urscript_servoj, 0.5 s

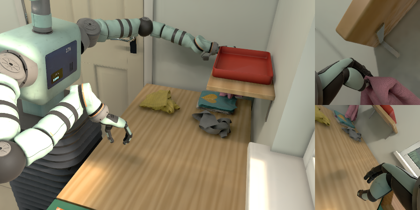R joints 58 63 -59 144 69 -99 101, 380 -127 152, 0 0 -100, 94 35 0, 30, tips 13 18 104, 18 61 105, 3 61 105. L joints 67 74 -68 63 4 -14 100, 721 512 244, 66 10 -75, -74 -12 -66, 0, tips 8 -38 102, 18 -44 105, 1 -48 106. Torso joints 227. Base. Camera 707 -765 723, -25 82 -52, 95 30 2
servoj([1.0146, 1.0976, -1.0242, 2.5191, 1.2042, -1.7220, 1.7692]) # right
rq_move(160) # right
set_thumb([0.013, 0.018, 0.104]) # right
set_index([0.018, 0.061, 0.105]) # right
set_middle([0.003, 0.061, 0.105]) # right
servoj([1.1675, 1.2923, -1.1785, 1.1073, 0.0645, -0.2457, 1.7519]) # left
rq_move(255) # left
set_thumb([0.008, -0.038, 0.102]) # left
set_index([0.018, -0.044, 0.105]) # left
set_middle([0.001, -0.048, 0.106]) # left
set_torso([0.227])
set_base([0.000, 0.000, 0.0000])

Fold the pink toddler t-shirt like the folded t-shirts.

set_thumb([0.012, 0.019, 0.104]) # right
set_index([0.018, 0.060, 0.105]) # right
set_middle([0.004, 0.060, 0.105]) # right
servoj([1.2472, 1.1385, -1.2091, 0.8349, 0.0350, -0.1182, 1.6887]) # left
set_thumb([0.016, -0.060, 0.090]) # left
set_index([0.016, -0.026, 0.096]) # left
set_middle([0.004, -0.037, 0.100]) # left
set_base([0.000, 0.000, 0.0001])
